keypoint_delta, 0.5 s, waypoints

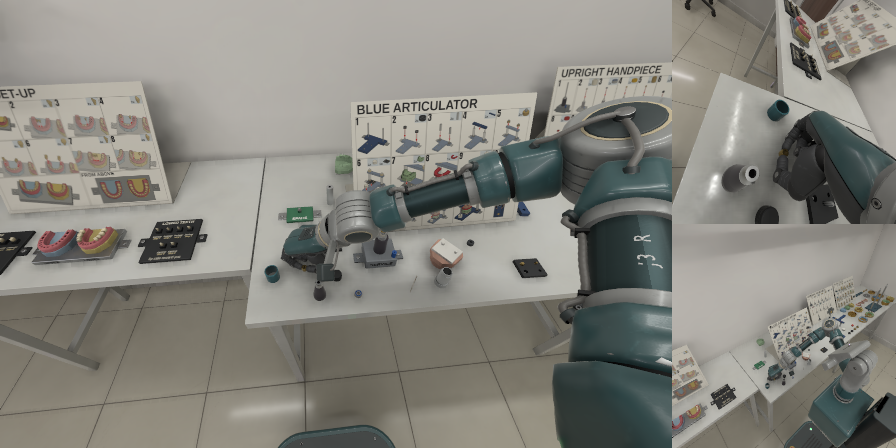R -71 522 319, 0 100 1, -95 -1 32, 1, tips 18 34 106, 19 57 108, 7 44 68, -10 41 61, -22 40 55. Base. Head -6 49. Camera 520, 0 75 66, 100 0 0

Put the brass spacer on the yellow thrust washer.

R599357519498500501507501499t500502499i501497499m500500500r500500501l500500500 B500500500
